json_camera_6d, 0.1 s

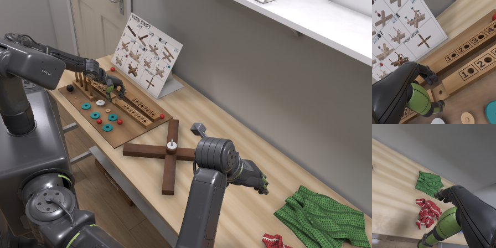R 126 168 809, -9 73 67, 89 -24 39, 96, tips 15 -12 123, 21 106 124, 4 106 125, -13 107 122, -28 104 102. L -341 -131 1551, -10 73 67, -68 44 -58, 44, tips 15 -17 124, 24 -76 125, 6 -76 125, -10 -40 66, -22 -39 60. Base. Camera 1023, 9 -73 -67
{"right": {"position": [0.126, 0.168, 0.809], "rotation": [-0.450, -0.635, 0.628, 0.888, -0.244, 0.390], "gripper": 0.096, "thumb": [0.015, -0.012, 0.123], "index": [0.021, 0.106, 0.124], "middle": [0.004, 0.106, 0.125], "ring": [-0.013, 0.107, 0.122], "little": [-0.028, 0.104, 0.102]}, "left": {"position": [-0.341, -0.131, 1.551], "rotation": [0.725, 0.514, -0.458, -0.682, 0.444, -0.582], "gripper": 0.044, "thumb": [0.015, -0.017, 0.124], "index": [0.024, -0.076, 0.125], "middle": [0.006, -0.076, 0.125], "ring": [-0.010, -0.040, 0.066], "little": [-0.022, -0.039, 0.060]}, "base": [0.000, 0.000, 0.000]}

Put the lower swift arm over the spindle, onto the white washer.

{"right": {"position": [0.126, 0.168, 0.809], "rotation": [-0.450, -0.635, 0.628, 0.888, -0.244, 0.390], "gripper": 0.096, "thumb": [0.015, -0.012, 0.123], "index": [0.021, 0.106, 0.124], "middle": [0.004, 0.106, 0.125], "ring": [-0.013, 0.107, 0.122], "little": [-0.028, 0.104, 0.102]}, "left": {"position": [-0.342, -0.122, 1.560], "rotation": [0.725, 0.514, -0.458, -0.682, 0.445, -0.581], "gripper": 0.038, "thumb": [0.015, -0.026, 0.123], "index": [0.024, -0.072, 0.124], "middle": [0.006, -0.073, 0.124], "ring": [-0.010, -0.040, 0.065], "little": [-0.021, -0.039, 0.059]}, "base": [0.000, 0.000, 0.000]}
